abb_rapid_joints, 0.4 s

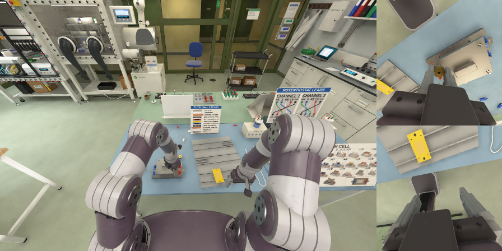R joints 18 5 36 127 1 12 -18, 289 -263 186, 1 0 -100, 0 -100 0, 94. L joints -16 29 38 92 0 20 156, 416 88 114, 1 0 -100, 65 76 0, 25. Torso joints 838. Base. Camera 25 -2 868, 72 -1 -69, -1 -100 0
T_ROB_R: MoveAbsJ [18.0,5.1,35.5,126.7,0.5,12.2,-18.5], vmax, fine, tool0;
T_ROB_R: g_MoveTo 94.0;
T_ROB_L: MoveAbsJ [-15.8,29.5,37.6,92.2,0.0,20.1,155.5], vmax, fine, tool0;
T_ROB_L: g_MoveTo 24.9;
Set_torso [837.6];
Set_base [0.0,0.0,0.0];

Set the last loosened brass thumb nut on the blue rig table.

T_ROB_R: MoveAbsJ [17.9,5.1,35.5,126.7,0.5,12.3,-18.4], vmax, fine, tool0;
T_ROB_L: MoveAbsJ [-20.0,28.7,35.8,91.4,0.6,23.9,122.0], vmax, fine, tool0;
T_ROB_L: g_MoveTo 19.1;
Set_base [-0.1,0.0,0.0];
